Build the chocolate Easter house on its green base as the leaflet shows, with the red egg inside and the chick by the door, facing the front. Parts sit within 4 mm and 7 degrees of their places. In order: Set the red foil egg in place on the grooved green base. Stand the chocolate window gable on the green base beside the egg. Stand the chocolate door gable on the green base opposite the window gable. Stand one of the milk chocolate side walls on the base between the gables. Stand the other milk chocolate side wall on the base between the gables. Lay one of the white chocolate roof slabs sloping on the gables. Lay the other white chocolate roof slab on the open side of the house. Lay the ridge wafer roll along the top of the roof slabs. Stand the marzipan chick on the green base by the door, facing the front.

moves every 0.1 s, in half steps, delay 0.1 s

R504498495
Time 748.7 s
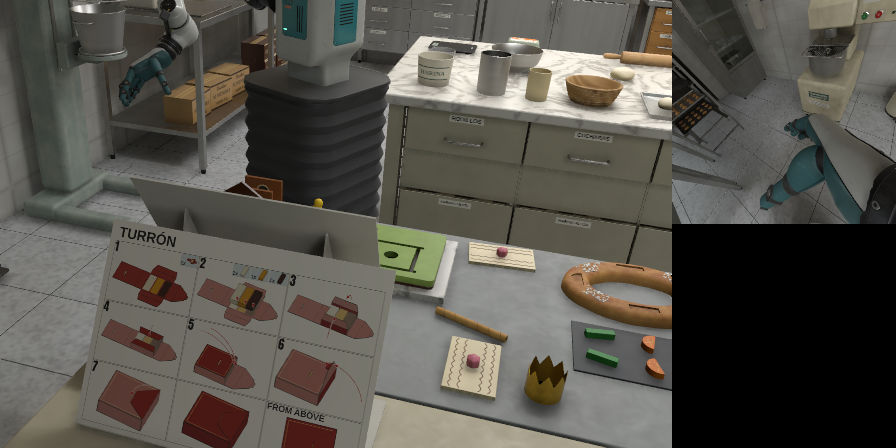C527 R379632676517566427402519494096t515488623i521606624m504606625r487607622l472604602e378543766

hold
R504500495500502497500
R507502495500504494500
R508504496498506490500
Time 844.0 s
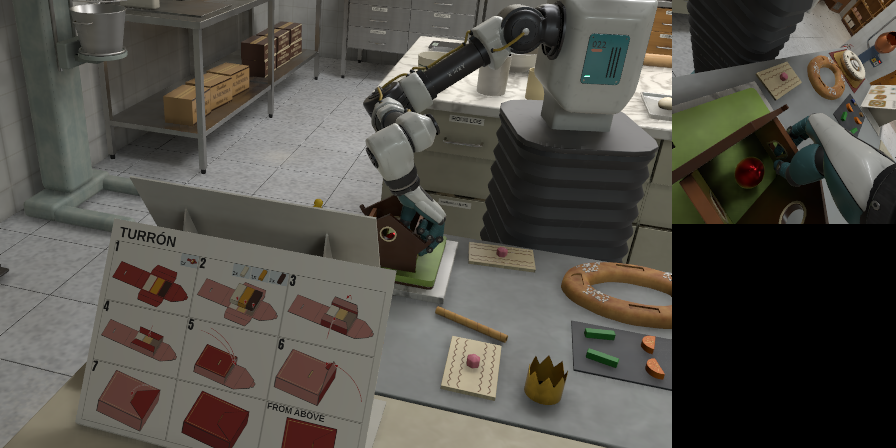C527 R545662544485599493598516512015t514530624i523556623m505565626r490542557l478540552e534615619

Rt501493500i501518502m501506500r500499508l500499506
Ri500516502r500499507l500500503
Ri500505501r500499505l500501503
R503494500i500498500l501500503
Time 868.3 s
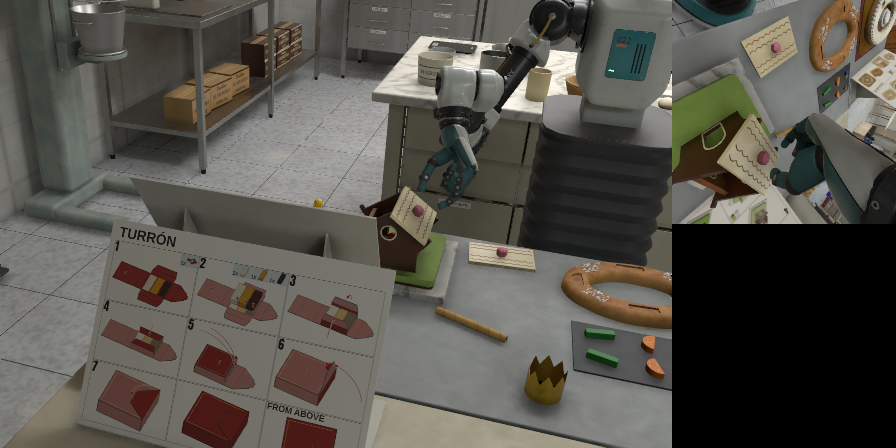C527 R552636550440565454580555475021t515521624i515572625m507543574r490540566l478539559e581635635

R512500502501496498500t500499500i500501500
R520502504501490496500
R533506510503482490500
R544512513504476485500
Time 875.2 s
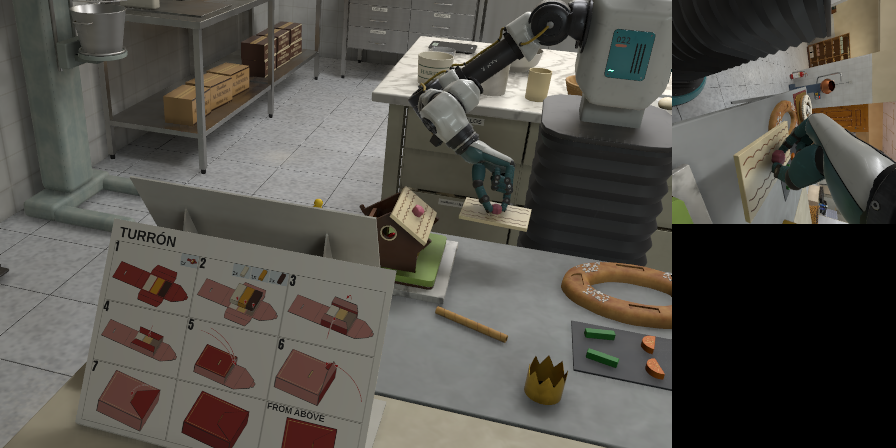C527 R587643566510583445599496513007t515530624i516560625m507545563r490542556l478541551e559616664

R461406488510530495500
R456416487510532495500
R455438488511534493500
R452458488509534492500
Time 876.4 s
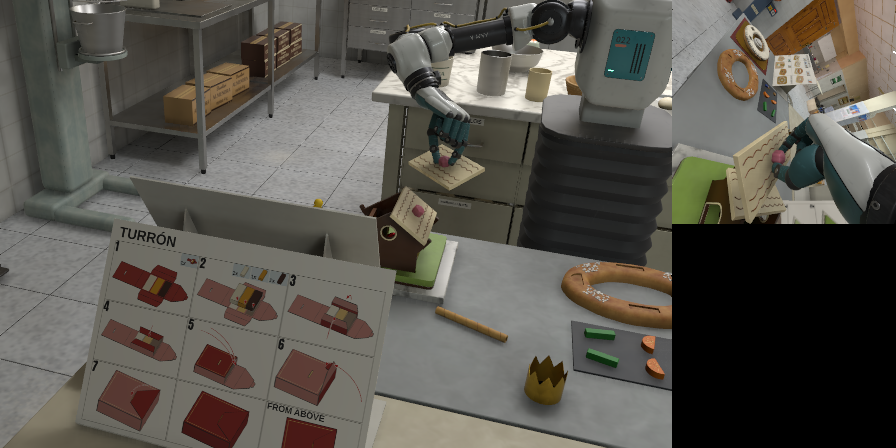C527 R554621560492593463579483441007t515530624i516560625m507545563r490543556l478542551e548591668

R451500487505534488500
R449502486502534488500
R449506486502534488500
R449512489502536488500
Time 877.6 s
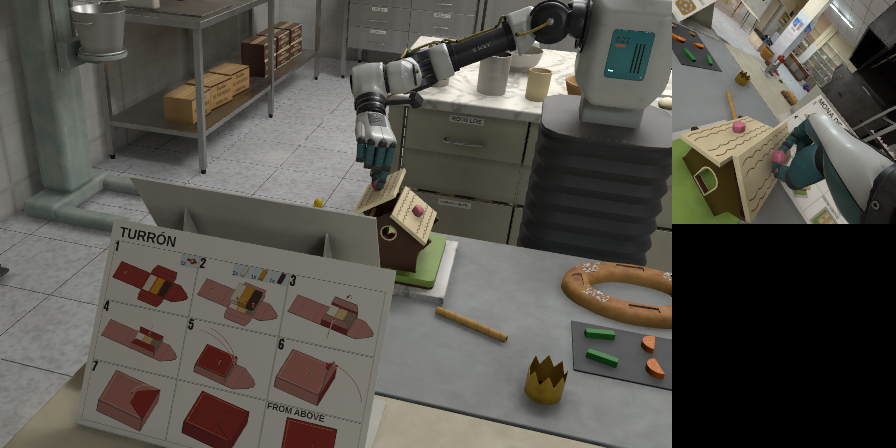C527 R523635554494595470517471406007t515530624i516560625m507545563r490543556l478542551e554607662

R503510500
hold
hold
hold
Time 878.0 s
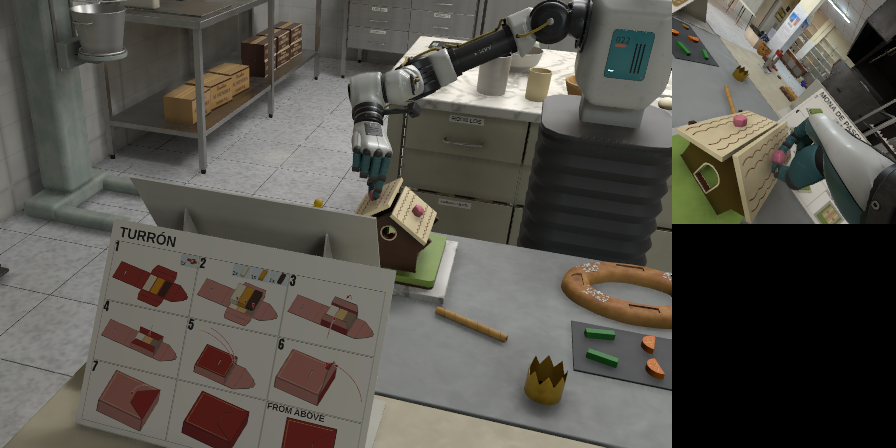C527 R523638554494595470516471406007t515530624i516560625m507545563r490543556l478542551e554608662

hold
hold
hold
R503494503
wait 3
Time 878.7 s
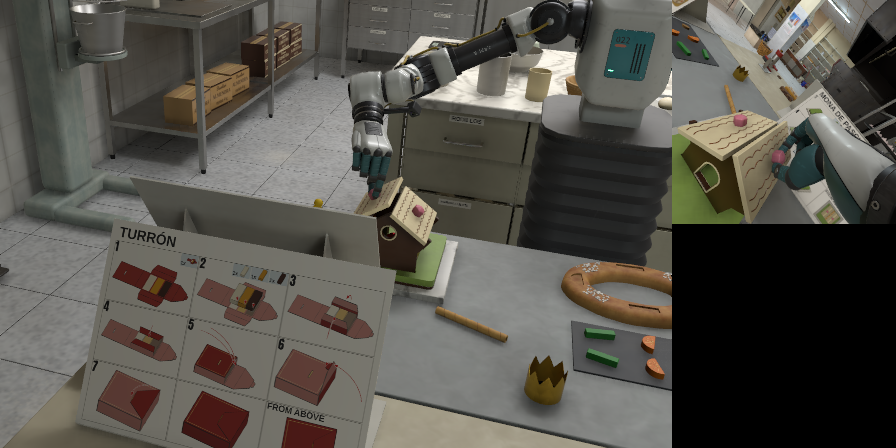C527 R523638554494595470516471406007t515530624i516560625m507545563r490543556l478542551e554608663

R503498500
R503502500
R503506500
R503508500
R503508500501502498500
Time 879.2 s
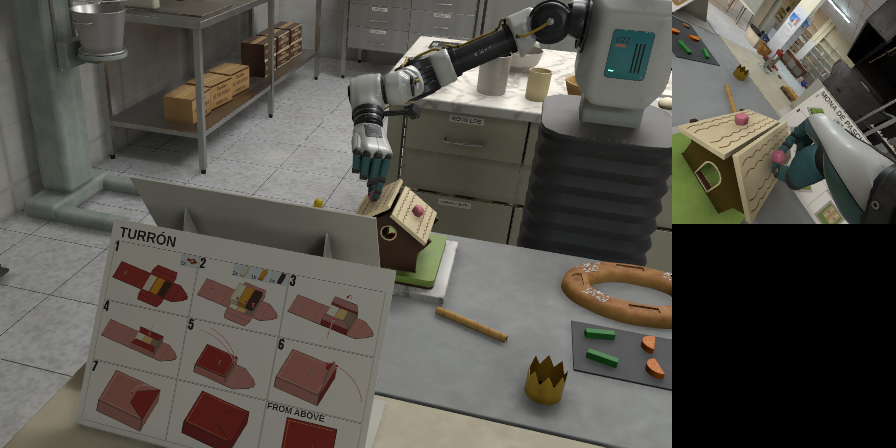C527 R523640554494595470516471406007t515530624i516560625m507545563r490543556l478542551e555609662

R504506501
R504506501
R504508501
R503508500
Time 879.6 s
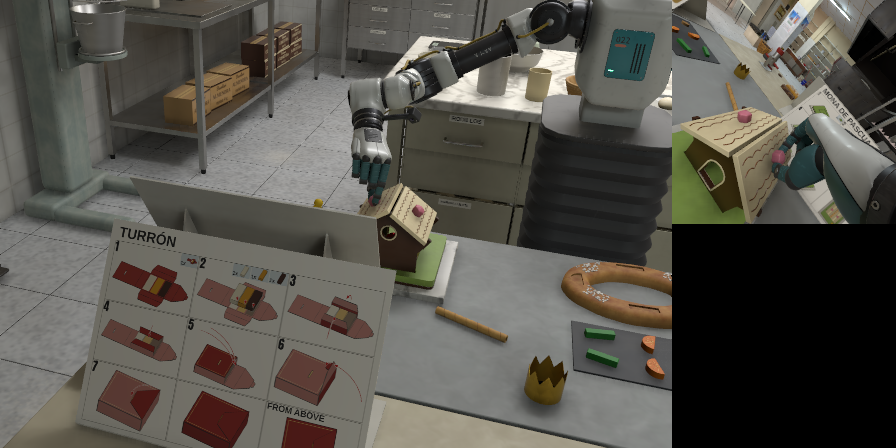C527 R523642554494595471515472405007t515530624i516560625m507545563r490543556l478542551e555610662

R503506500
R503502500
hold
R503496500
hold
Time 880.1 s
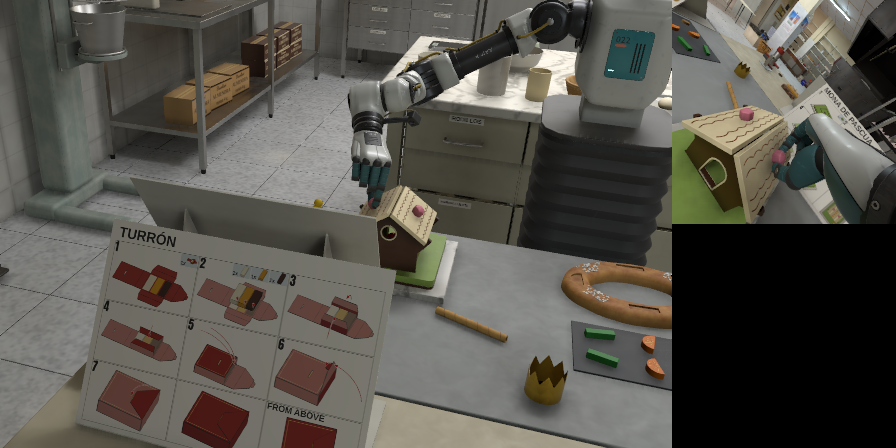C527 R523643554494595471515472405007t515530624i516560625m507545563r490543556l478542551e556611662

hold
R503496500
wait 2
Rt501510497i501491497
Rt500501500i500499500
Rt500498500i500502500
Rt500496500i500504500
Rt500492500i500510500m500500502r500499502l500499501
Rt500492500i499510500m500497504r500496504l501498505
Rt500496500m499499509r500499505l500499503
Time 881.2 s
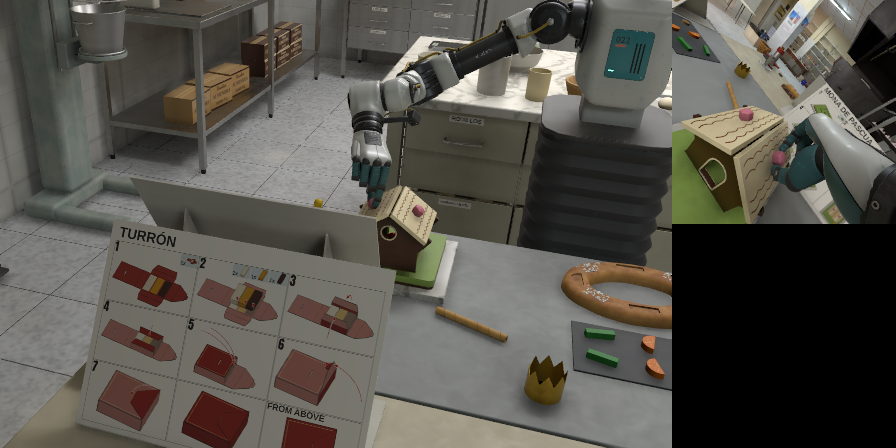C527 R523643554494595471515472405017t515524624i515568625m507544564r490543557l478542551e556611662

Ri500502500m499500508r500499503l501498506
R502492501t500501500m500501506r500501504
R499484504
R496472507m500500502r500501503l500500502
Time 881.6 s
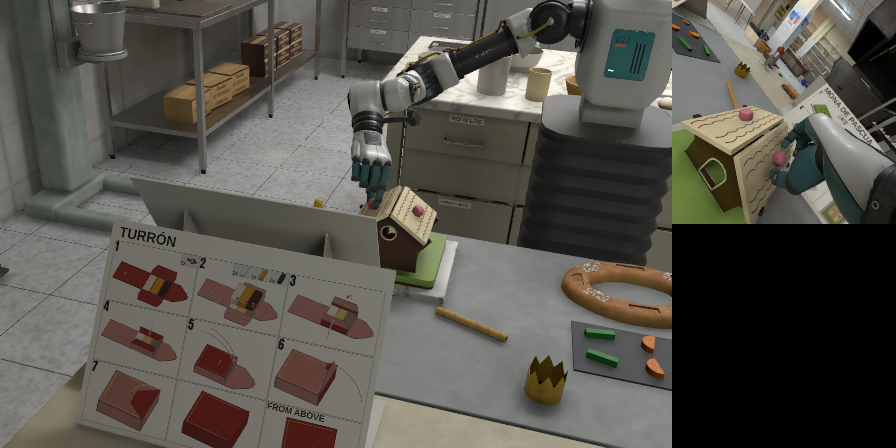C527 R523642554494595471515472405021t515521624i515572625m506543572r490541562l479539558e555610662

R495462509r500500502
R492462509
R495470506r500499501
R499482504r500499501
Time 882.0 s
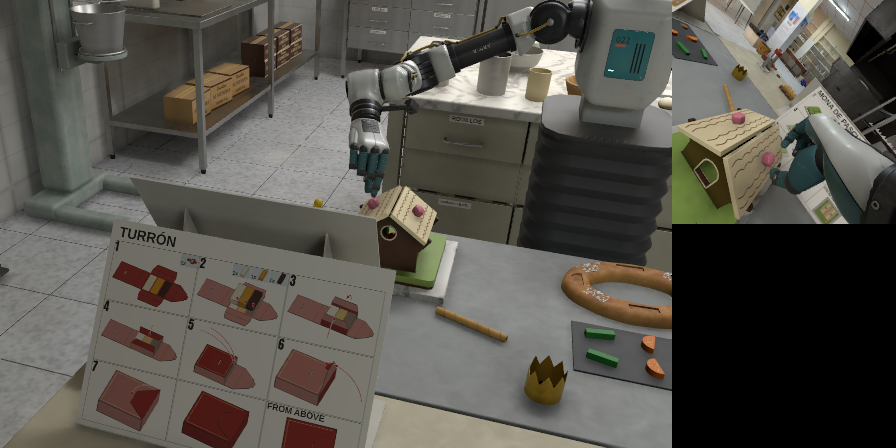C527 R521636556494595471515472405021t515521624i515572625m506543574r490541565l478539559e552604664

hold
Rr500500501
Rr500500501
hold
hold
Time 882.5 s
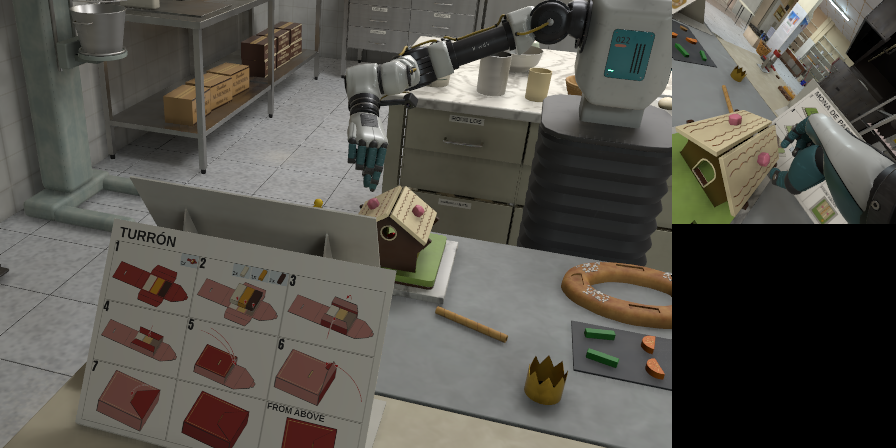C527 R521634556494595471515472405021t515521624i515572625m506543574r490540566l478539559e552603665

R511492491501504498500
R522486477504508495500t500505499i500494499r500500499
R536478457506514490500t500503500i500497500r500499500
R548472443510518485500t501507499i501493499r500500499
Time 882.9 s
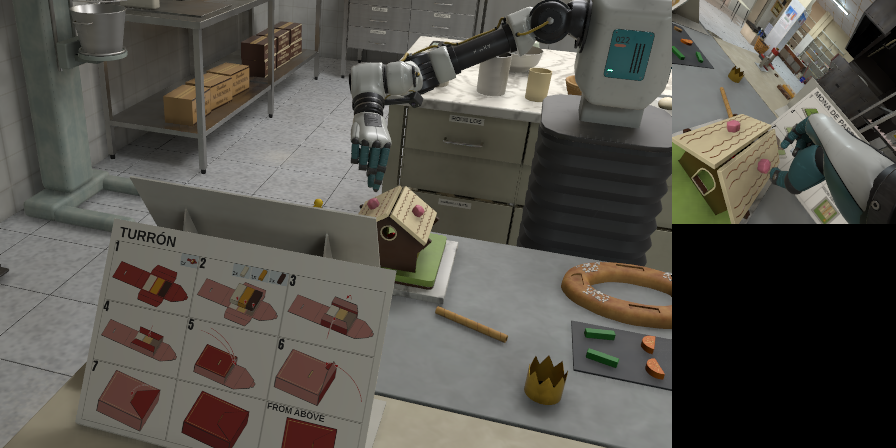C527 R524632552496596473509474404016t515524624i515569625m506543574r490540566l478539559e555610658

R558468431511524483500t500500501i500501501r500500501
R564468424511528481500t500504499i500494499r500500499
R566480422510528479500t500497501i499503501r500500501
R566496425510528479500
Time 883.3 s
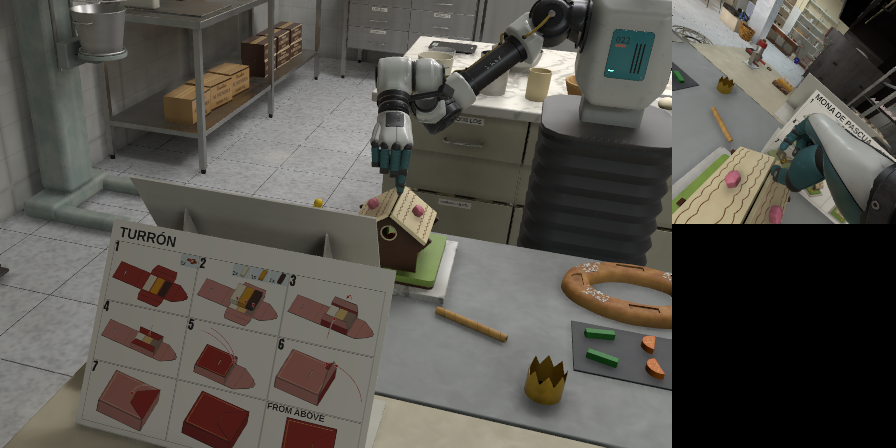C527 R537627536506598480487481403012t515527624i516566625m506543574r490540566l478539559e568622632

R562522429508528478500t500497501
R558544434505526478500i500501500
R551566443504524483500
R548578449503522484500
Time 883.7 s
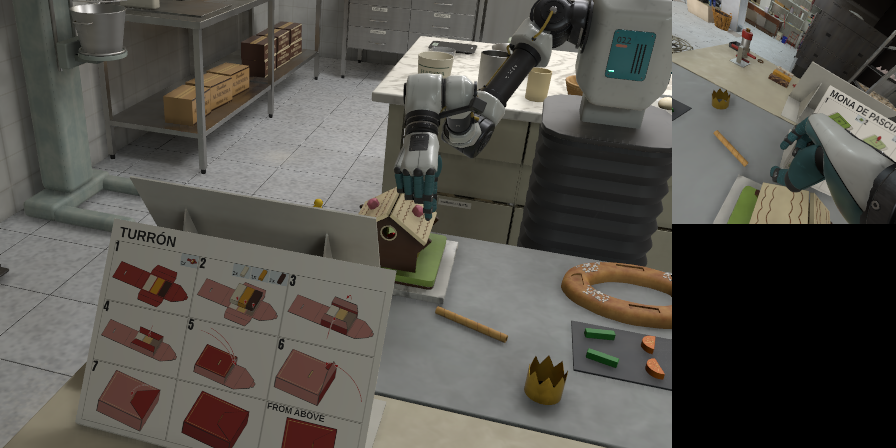C527 R549636522518597483467490406017t515524625i515569626m506543574r490540567l478539559e584627615

R544584454502520486500
R543586452500520484500
R542586454500522484500
R543584455499522486500
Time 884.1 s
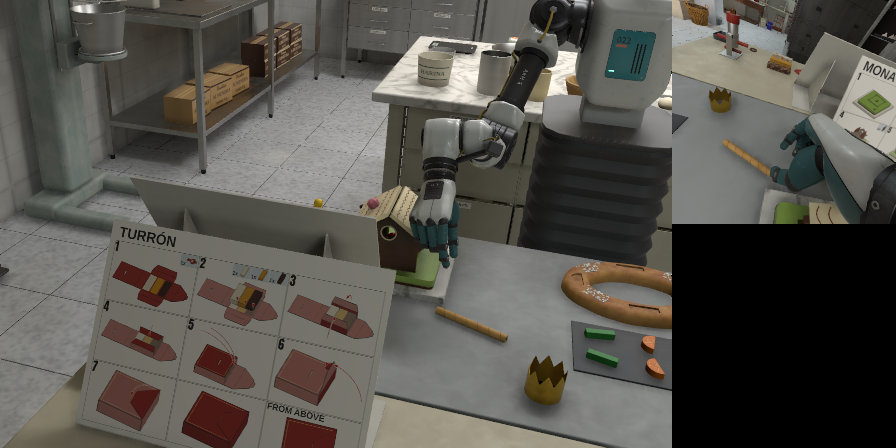C527 R558655511527594481452496412017t515524625i515569626m506543574r490540567l478539559e596631609

R539574460499518489500
R533560467498514490500
R521538478498512493500
R513522488498508496500
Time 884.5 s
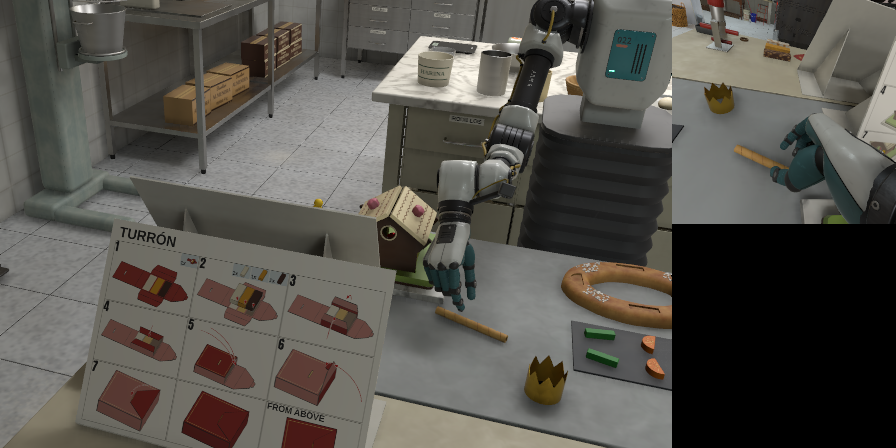C527 R565669504532592477442500418017t515524625i515569626m506543574r490540567l478539559e603630605

R507506495
R504500501
hold
hold
hold
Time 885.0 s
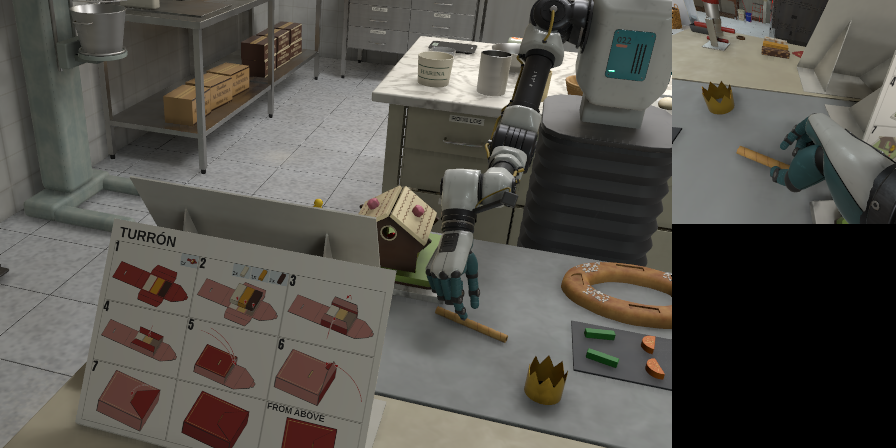C527 R566670503533591476441500419017t515524625i515569626m506543574r490540567l478539559e603630605

R503504500
R506512500
R508522499
R508524499
R507520498
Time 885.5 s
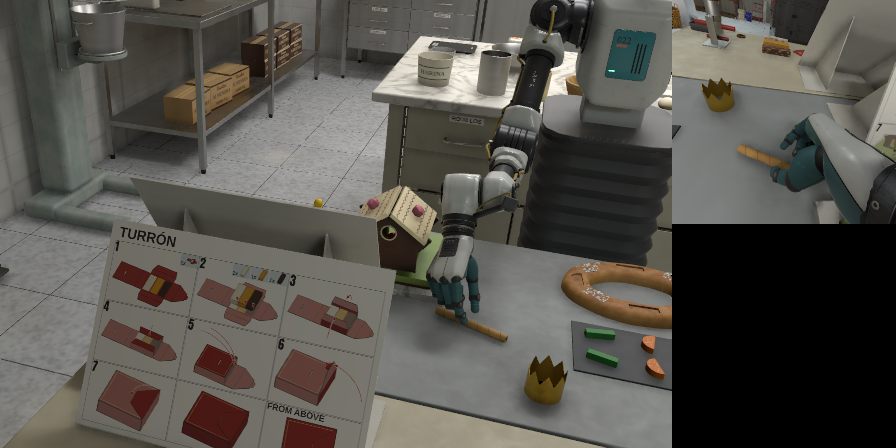C527 R567674502533591476441500419017t515524625i515569626m506543574r490540567l478539559e604630604

R506512500500500500500
hold
hold
Rt500506500i500494500
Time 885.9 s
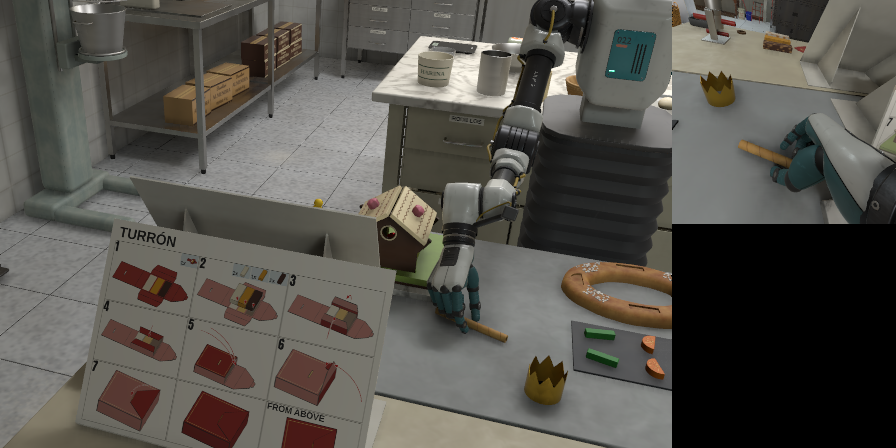C527 R567677502533591476441500419017t515524625i515569626m506543574r490540567l478539559e604630604

hold
Rt500506500i500493500
Rt500505500i501493500
Rt500505500i501493500
